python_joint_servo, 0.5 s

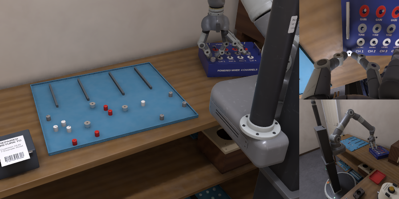R joints -19 45 -38 99 18 56 59, 614 -102 909, -2 -4 -100, -30 -95 5, 9, tips 0 -17 176, 30 125 156, 0 16 179, -30 124 158. Torso joints 787. Base. Camera -567 600 1549, 79 -28 -55, -33 -94 0
arm.servo_j([-0.336, 0.793, -0.669, 1.730, 0.311, 0.974, 1.034])
arm.gripper.move(0.009)
arm.move_thumb(0.000, -0.017, 0.176)
arm.move_index(0.030, 0.125, 0.156)
arm.move_middle(0.000, 0.016, 0.179)
arm.move_ring(-0.030, 0.124, 0.158)
torso.move(0.787)
base.move(0.000, 0.000, 0.000)

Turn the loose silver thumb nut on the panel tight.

arm.servo_j([-0.110, 0.700, -0.362, 1.773, 0.113, 0.807, 0.158])
arm.gripper.move(0.008)
arm.move_middle(0.000, 0.015, 0.178)
arm.move_ring(-0.030, 0.125, 0.157)
